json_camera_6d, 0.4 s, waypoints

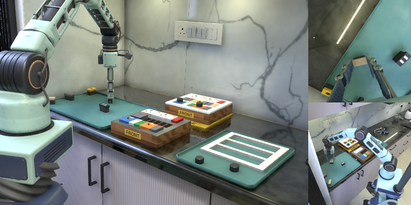R -193 -45 1459, -3 96 28, 15 28 -95, 43. Base. Camera 421, 3 -96 -28
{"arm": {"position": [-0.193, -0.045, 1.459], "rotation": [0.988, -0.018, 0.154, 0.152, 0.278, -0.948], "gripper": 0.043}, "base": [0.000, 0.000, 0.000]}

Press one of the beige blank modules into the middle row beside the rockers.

{"arm": {"position": [-0.192, -0.067, 1.452], "rotation": [0.988, -0.017, 0.154, 0.152, 0.278, -0.948], "gripper": 0.033}, "base": [0.000, 0.000, 0.000]}
